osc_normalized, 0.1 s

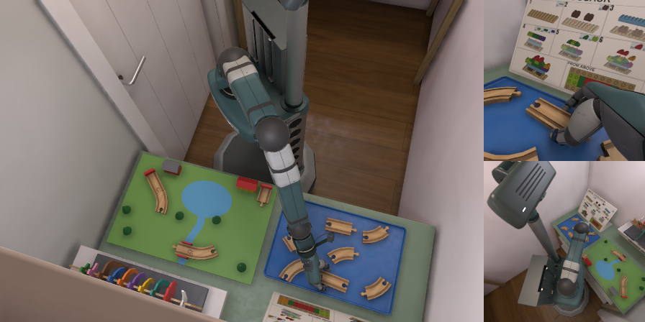R 140 691 799, -38 37 -85, 71 71 -1, 25, tips 15 18 124, 15 74 125, 6 43 71. Base. Camera 366 778 2308, -12 -38 -92, -86 51 -9

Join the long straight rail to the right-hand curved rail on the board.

[-0.024, 0.028, -0.001, -0.081, -0.116, 0.152, 0.56, 0.000, 0.000, 0.000, 0.000, 0.000, 0.000, 0.000, 0.000, 0.000, 0.000, 0.000, 0.000]
